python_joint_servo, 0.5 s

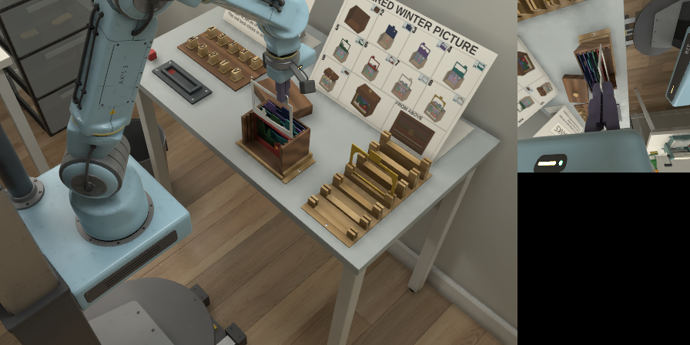R joints 44 17 34 118 -31 57 -106, 450 -114 245, 0 -5 -100, -100 -1 0, 1. Torso joints 510. Camera -168 -731 1040, 42 48 -77, 74 -67 -1
arm.servo_j([0.763, 0.291, 0.597, 2.052, -0.543, 1.002, -1.848])
arm.gripper.move(0.001)
torso.move(0.510)

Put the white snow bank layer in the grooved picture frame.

arm.servo_j([0.716, 0.312, 0.595, 2.071, -0.555, 0.965, -1.772])
arm.gripper.move(0.000)
